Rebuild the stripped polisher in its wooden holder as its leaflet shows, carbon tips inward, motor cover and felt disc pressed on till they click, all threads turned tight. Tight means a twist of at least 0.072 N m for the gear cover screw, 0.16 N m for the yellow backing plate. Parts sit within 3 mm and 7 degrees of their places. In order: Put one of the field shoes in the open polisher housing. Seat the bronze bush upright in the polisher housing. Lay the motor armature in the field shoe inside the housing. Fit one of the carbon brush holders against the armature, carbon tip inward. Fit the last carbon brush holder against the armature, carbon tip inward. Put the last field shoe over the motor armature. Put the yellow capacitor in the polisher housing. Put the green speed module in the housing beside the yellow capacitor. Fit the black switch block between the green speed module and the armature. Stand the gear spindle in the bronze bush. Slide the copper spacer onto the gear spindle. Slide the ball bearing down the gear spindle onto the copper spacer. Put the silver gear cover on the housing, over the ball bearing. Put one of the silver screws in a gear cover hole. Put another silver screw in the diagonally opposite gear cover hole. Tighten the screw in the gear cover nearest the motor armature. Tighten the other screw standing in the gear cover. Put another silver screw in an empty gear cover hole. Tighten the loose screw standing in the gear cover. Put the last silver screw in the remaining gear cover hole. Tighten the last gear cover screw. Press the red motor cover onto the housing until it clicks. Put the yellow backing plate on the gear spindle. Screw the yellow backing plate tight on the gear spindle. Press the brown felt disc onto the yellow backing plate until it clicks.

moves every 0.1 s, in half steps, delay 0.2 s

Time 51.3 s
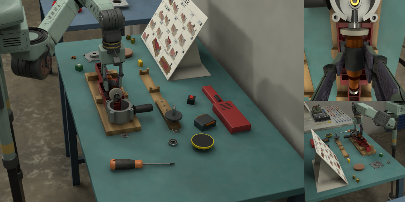C533 R468717606500600500404500471037e428664687

R498508499
R499508502
R499508502
R500510500
R500510500
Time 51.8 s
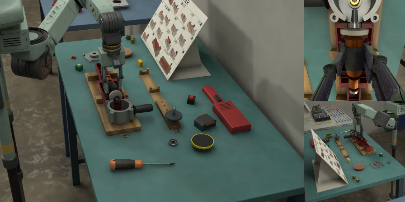C533 R468720606500600500404500471037e429665687

R500508500
R500508500
R500508500
R500508500
R500508500
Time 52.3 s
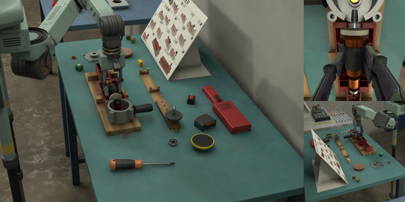C533 R468723606500600500404500471037e429666688

hold
R500496500
hold
hold
hold
hold
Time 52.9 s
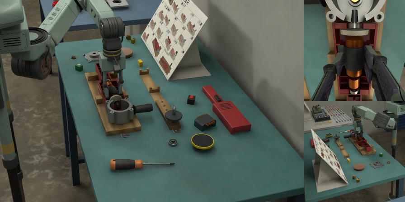C533 R468724606500600500404500471037e429667688

hold
R500500500500500500510
R498500499500500500504
hold
R500500500
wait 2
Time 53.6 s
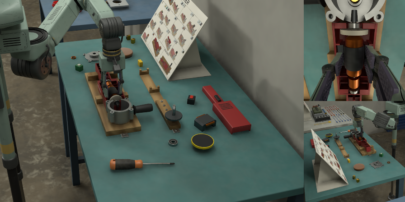C533 R468724606500600500404500471041e429667688

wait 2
R500480500
R499460504500498500500
R502450526500486500500
R504458554499474502491
R508476583499460502500
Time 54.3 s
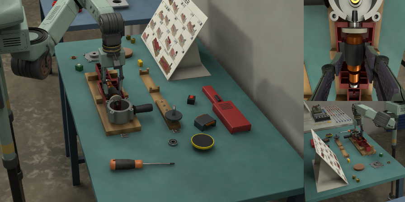C533 R468719607500600500405500470041e428666687

R509490603500450500500
R511500612502446501500
R511502612502446501500
R511504612503446499500
R511508612503446499500
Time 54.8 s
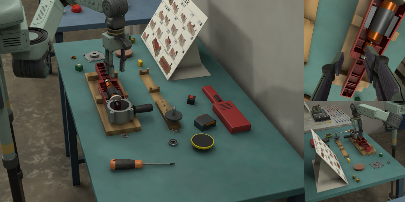C533 R470715630499600499424499436038e409667693

R510510609503448499500
R511512612502446501500
R511512612503446499500
R511514612501446498500
R510512609501446498500
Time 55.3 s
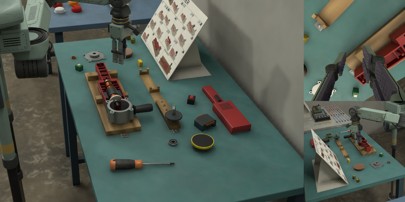C533 R473717659499600499463499407032e393669695

R511512612502446501500
R511512612502446501500
R512514610503448499500
R512514610503446499500
R512514613503446499500
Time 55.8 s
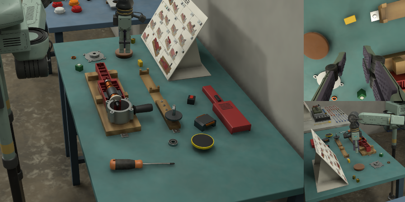C533 R476720687499600499509499400032e387670695

R513512608503448499500
R512512610503446499500
R511512607503446499500
R513514608501446498500
R512514603503448499500
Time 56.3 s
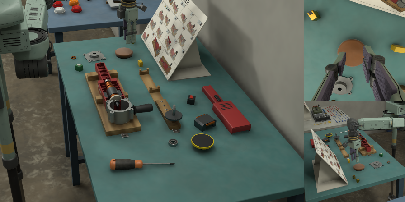C533 R479723716499600499555500416032e391671696

R511514597503448499500
R510516570503464499500
R508518544503482499500
R505514521503494499500
hold
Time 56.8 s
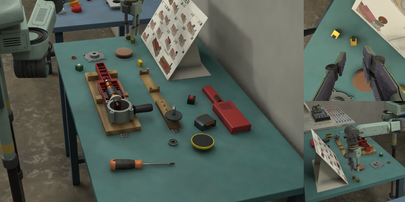C533 R481727739500600499583500444032e401675697

hold
hold
hold
R503518499500504500500
R506534499
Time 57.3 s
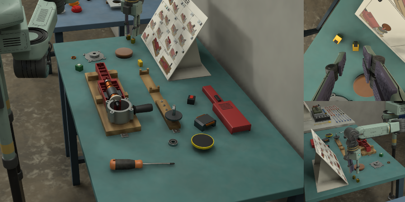C533 R481729740500600500584500446032e402676697

R506538499500504500500
R503526499
R500512500
hold
hold
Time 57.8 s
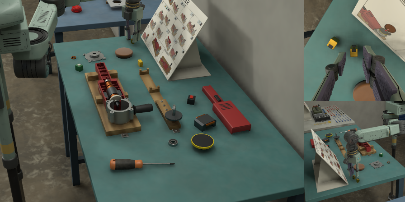C533 R482735740500600500582500443032e402679698

R500500500500500500468
hold
hold
hold
hold
hold
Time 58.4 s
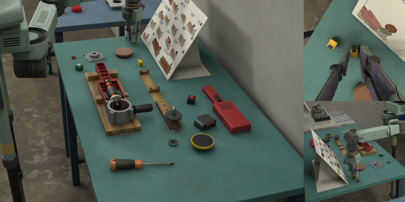C533 R482735740500600500582500443017e402679698

hold
hold
hold
hold
R500492500
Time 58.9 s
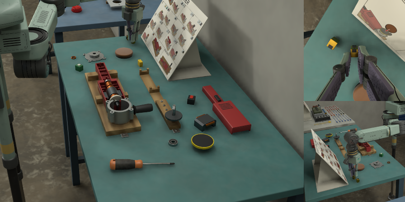C533 R482735740500600500582500443013e402679698

R498482496
R495460479500502500500
R491448460500506500500
R485452429500512500500
R481468404500516500500
R477480392499518502500
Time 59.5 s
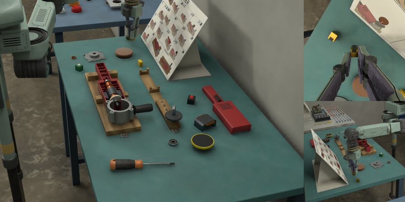C533 R481729736500600501581500442013e400675697

R477484392497518501500
R479484393497518501500
R478482390497518501500
R478482390497518501500
R479482389497518501500
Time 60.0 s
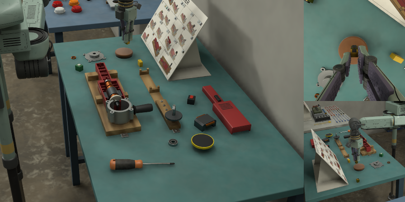C533 R475722710501600501572501430013e386668694

R480484392496516502500e486506500
R479484393496516502500e493522507
R478484390497518501500e497514505
R477482392499518502500e501494498
R478482390499518502500
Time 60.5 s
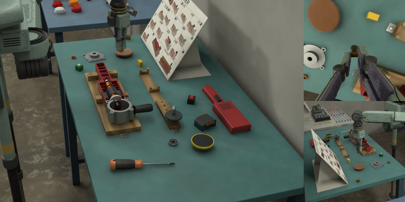C533 R470718682500600501560500420013e380667692

R479484389497518501500
R479484389497518501500
R478484390497518501500e534496504
R479484389497518501500e551508511
R480488392497518501500e554498506
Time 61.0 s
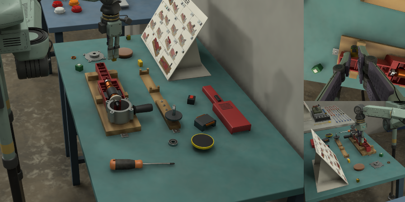C533 R464713655500600501547501412013e382663691

R479492389497518501500e562484499
R480500394497518501500e578498503
R484518414497514501500e574508505
R490532440497510501500e565524508
R494532469e545530509
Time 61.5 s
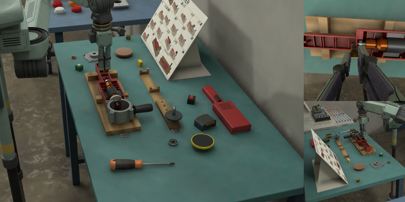C533 R458711627500600501532501405013e396661692

R498524489e526534511
R499512497e513520506
hold
hold
hold
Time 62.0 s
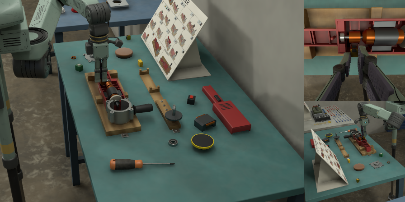C533 R456718619500600500528500404013e407667694

hold
R500502500500502500500
R500506500
R500508500
R500510500
R500510500
R500510500
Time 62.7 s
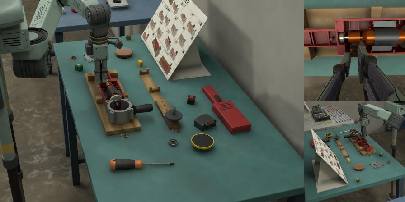C533 R456718619500600500527500404013e407668694

R500510500
R500510500
R500510500
R500510500
R500510500
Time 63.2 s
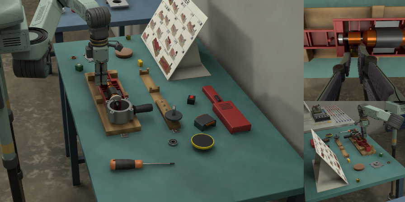C533 R456721619500600500527500404013e407669694

R500510500
hold
R500500500
hold
hold
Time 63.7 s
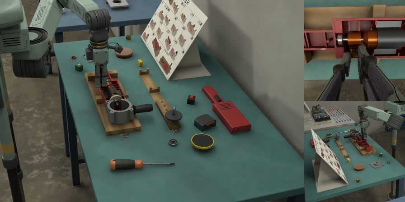C533 R456723619501600500527500404013e407669694

hold
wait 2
R500500500500500500510
R500500500500500500507
hold
hold
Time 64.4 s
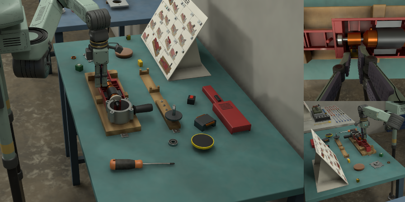C533 R456723619500600500527500404015e407669694

hold
hold
R500488500
R501474506
R505462525
R508460549500502500512
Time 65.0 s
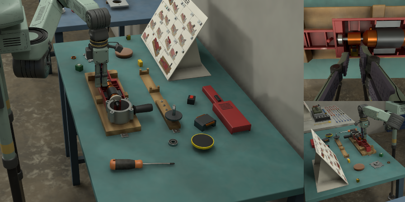C533 R456721619500600500527500404020e407669694

R515472578
R517488599e433526510
R519500607e426514502
R516502611502500501500e427496493
R518506612e435494492
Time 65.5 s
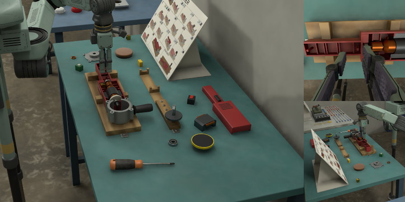C533 R459715636500600499526499403032e397673696

R518508612e453504494
R519512610e463502494
R519514607503502499500e470490491
R517514609
R519514610
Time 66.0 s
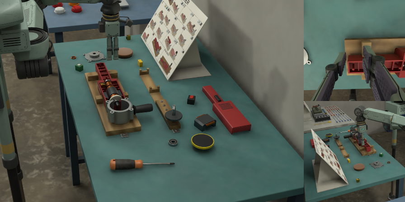C533 R464716664499600499526499403032e382674695

R519516610
R519516610
R519516610501502498500
R519516610
R520516608
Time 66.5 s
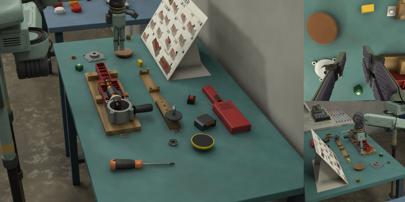C533 R469720692500600499525499403032e380677696

R520516608
R519516607
R520516608
R520516608503502499500
R520516608
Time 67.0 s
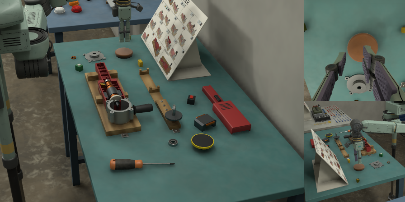C533 R473724720500600498524498403032e387681698

R518514605
R518514595
R516510576
R513508555
R508504530
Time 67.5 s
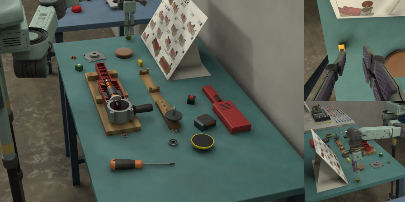C533 R478728746500600498524498403032e401683699

R505502511
hold
hold
R503516502503492499500
R504532505502484501500
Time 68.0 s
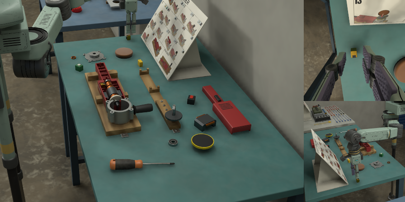C533 R479729751500600499524499403032e408684698

R502536504500486500500
R502526501
R500514500
hold
hold
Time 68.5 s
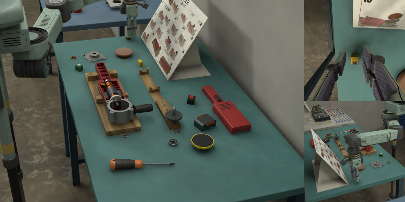C533 R479735752500600500531500405032e407686699

R500500500500500500468
hold
hold
hold
hold
hold
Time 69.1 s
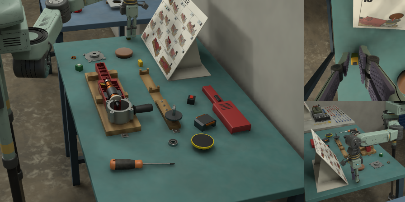C533 R479735752500600500531500405014e407687699

hold
hold
hold
hold
R501492498
R501480496
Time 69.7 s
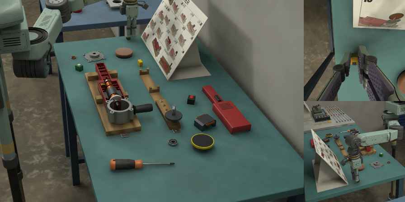C533 R479735752500600500531500405013e407687699

R499460477
R497448454
R496456425
R494472399
R492484388
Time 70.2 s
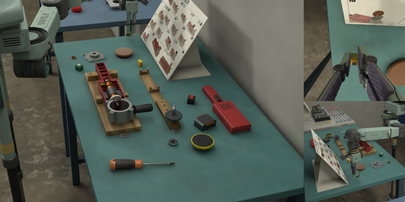C533 R479727746500600501531501405013e405683699

R492486388
R494486385
R495486387e475496497
R494486385497502501500
R493488386
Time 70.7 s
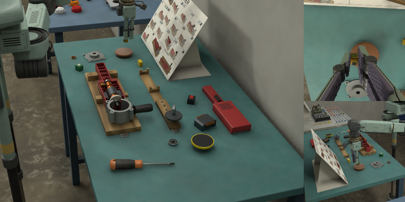C533 R477723717500600501531501405013e391679698

R494486385
R495486387
R494486385
R494486385
R494486385497502501500
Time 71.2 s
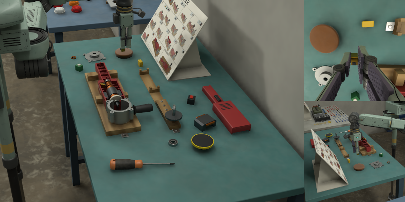C533 R476719688500600501530501405013e387676697

R495486383
R494486385
R494486385
R495486387
R496486386
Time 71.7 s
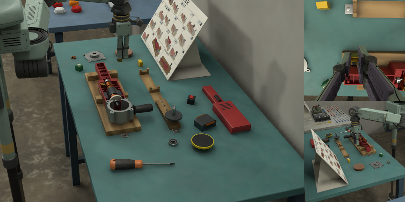C533 R474715659500600501530501404013e391670695

R496486386e566486492
R495488387497502501500e578500495
R497504406e569502494
R498520433e556510497
R499526463e540528506
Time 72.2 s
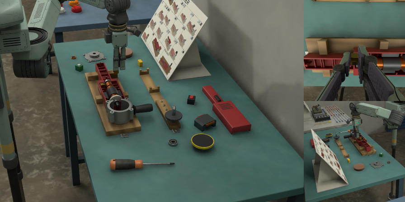C533 R472712630500600501529501404013e406663692

R499522487e523532509
R501514498e510522507
R500504500
hold
hold
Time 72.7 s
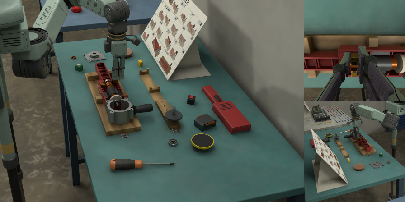C533 R472717623500600500529500404013e415668693

hold
R500502500500498500500
R500506500500496500500
R499508502
R500508500
R500510500
R500512500
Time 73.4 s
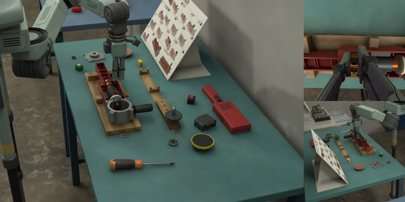C533 R472718623500600500530500405013e415668693

R500510500
R500510500
R500510500
R500510500
R500510500
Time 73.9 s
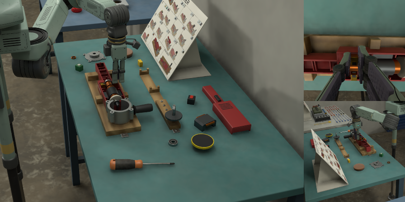C533 R472721623500600500530500405013e415669693

R500510500
hold
R500500500
hold
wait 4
R500500500500500500510
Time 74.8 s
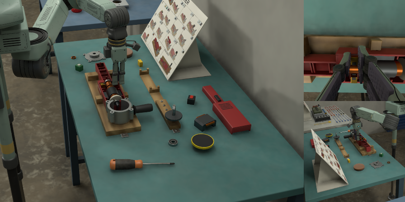C533 R472723623500600500530500405013e415670693

R500500500500500500507
hold
hold
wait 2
R500488500
R504476498
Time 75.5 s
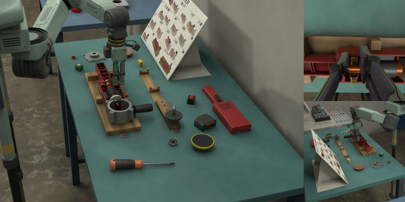C533 R472723623500600500530500405020e415670693

R520462489500508500500
R542458478500518500540
R568470464500530500540
R587486455500540500540
R592496451500544500540
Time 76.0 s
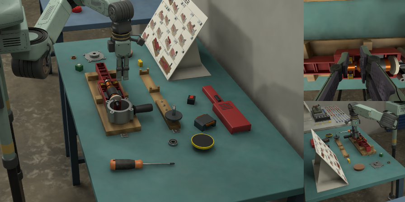C533 R477715620500600500522500403022e419667691

R593498450501544498540
R596498449501542498540
R596498449499542497532
R594500451499542497500
R597500450499544497500
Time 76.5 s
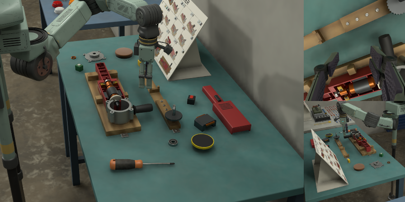C533 R501714607499600500485500401063e445667679

R596500449501544498500
R596498449499544497500
R594498451499546497500
R593502452499546497500
R592518451499542497500
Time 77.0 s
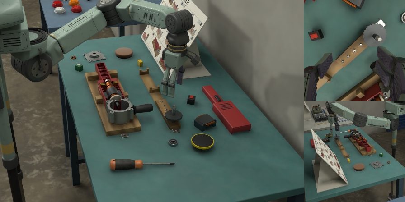C533 R525713594499600500449499414082e465670662

R585536457499534497500
R575552462499532497500
R558560472499528497500
R541554479499520497500
R529544486501512498500
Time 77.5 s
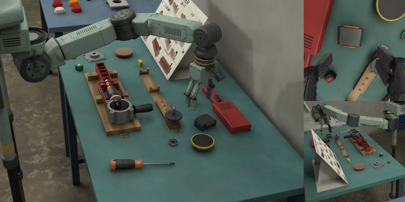C533 R546720583499600500423499436082e478676642

R515524493
hold
R502502501499500497500
hold
R500500500
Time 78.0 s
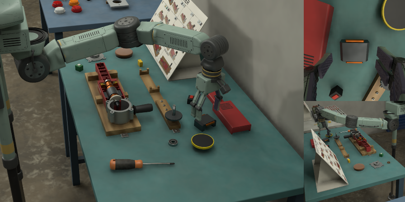C533 R551728581499600500419500442082e482681636

R498502499
R498516499
R500534500500502500500
R500540500
R499536502
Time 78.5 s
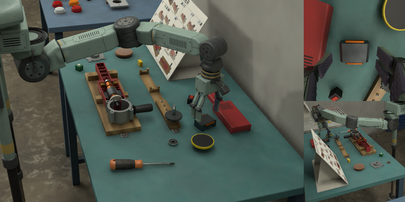C533 R551730581500600500419500442082e481681637

R500526500
R500520500
R500512500
hold
hold
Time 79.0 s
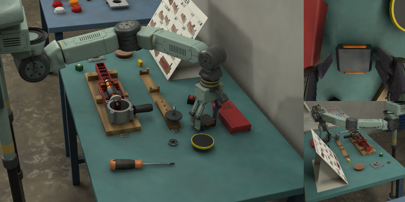C533 R551738581500600500418500443082e482685638

R500500500500500500469
hold
hold
hold
hold
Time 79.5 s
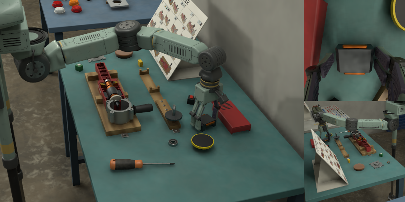C533 R551738581500600500418500443073e482685638

hold
hold
hold
hold
hold
